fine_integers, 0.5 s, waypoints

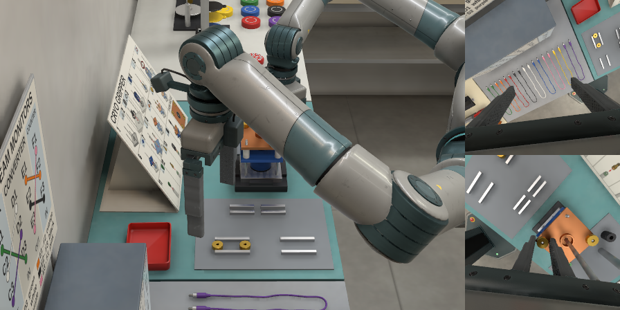R 519 -57 926, 0 0 -100, 82 -58 0, 32. L 452 560 1212, 0 0 -100, 0 -100 0, 128. Base. Camera 105 1450 1979, 27 -77 -58, -94 -34 1
51863,-5696,92619,27890,14443,-25,3212,45165,56009,121177,31407,24,-31,12800,0,0,0

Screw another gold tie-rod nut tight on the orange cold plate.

51882,-5663,92603,13985,28204,25,3212,45173,55995,121164,31418,26,-15,12800,-19,31,-4
